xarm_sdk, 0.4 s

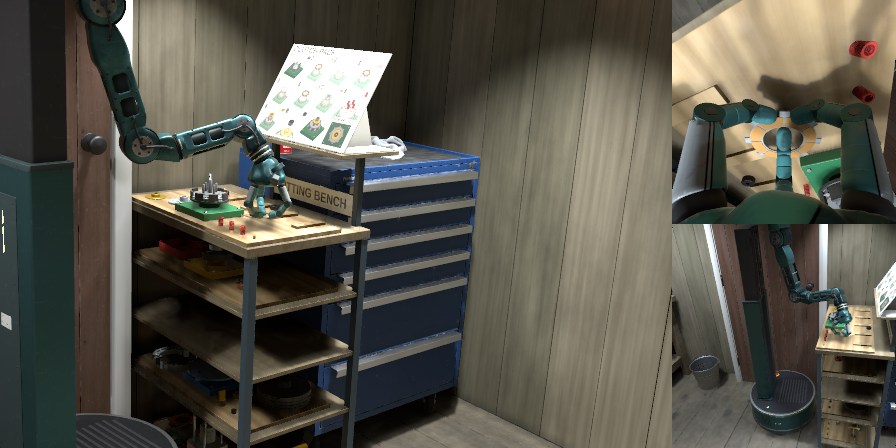R 433 -215 876, 0 0 -100, -50 87 0, 20, tips 0 -18 136, 15 9 136, -17 10 137. Base. Camera -1072 -1739 1395, 74 63 -24, 66 -75 6
arm.set_servo_cartesian([433.3, -215.4, 876.2, 179.9, 0.0, -150.0])
arm.set_gripper_position(114)
arm.move_thumb(0.0, -18.1, 135.6)
arm.move_index(14.9, 8.6, 135.8)
arm.move_middle(-16.7, 9.6, 137.1)
base.move(0.0, 0.0, 0.0)

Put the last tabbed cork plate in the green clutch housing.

arm.set_servo_cartesian([503.4, -192.2, 876.4, 179.8, 0.0, -168.2])
arm.set_gripper_position(27)
arm.move_thumb(0.0, -17.1, 135.6)
arm.move_index(11.0, 7.6, 133.8)
arm.move_middle(-9.6, 5.6, 132.1)
